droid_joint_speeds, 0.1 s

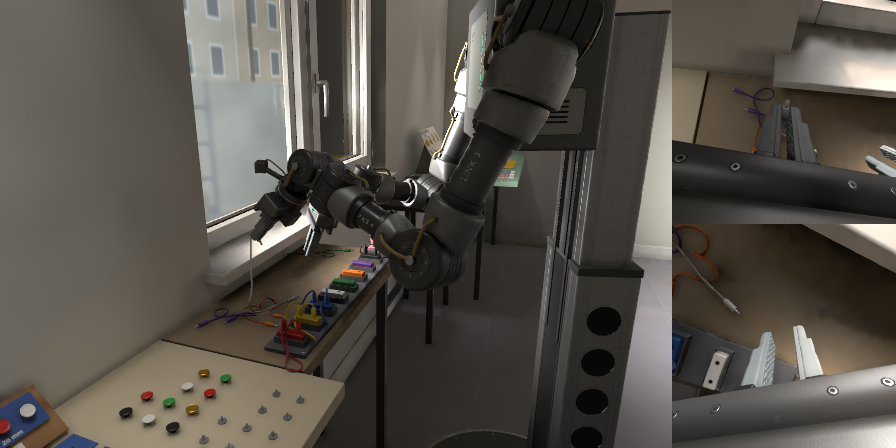R joints 14 6 -34 103 12 -96 0, 509 -125 846, 34 -2 -94, 36 -92 15, 22. L joints 20 2 -35 103 2 -78 14, 588 37 938, 65 -21 -73, -35 -93 -5, 8. Torso joints 832. Base. Camera 258 985 1235, 15 -95 -27, -99 -15 -2

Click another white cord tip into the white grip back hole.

[0.00, 0.01, -0.01, 0.01, 0.00, 0.00, 0.01, 0.80, -0.01, 0.00, 0.01, 0.00, 0.00, 0.01, 0.00, 1.00, 0.000, 0.000, 0.000, 0.00]
